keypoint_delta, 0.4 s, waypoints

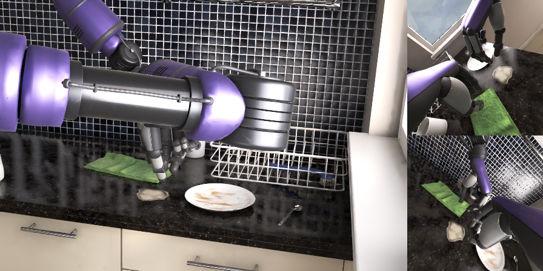R -88 522 1481, 6 98 17, 31 -18 93, 23, tips 26 57 218, 41 106 219, 11 106 219, -17 71 115, -37 69 105. L -114 551 1662, 0 100 0, -89 0 45, 40, tips 26 -49 217, 42 -115 220, 11 -115 219, -17 -71 115, -37 -69 104. Camera 614, 1 27 96, 100 -4 0

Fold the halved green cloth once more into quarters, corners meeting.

R500500500498501496501499504t500500500i500501500m500500499r500500500l500500500 L509535497485495509493503505t500500500r500500500l501500499
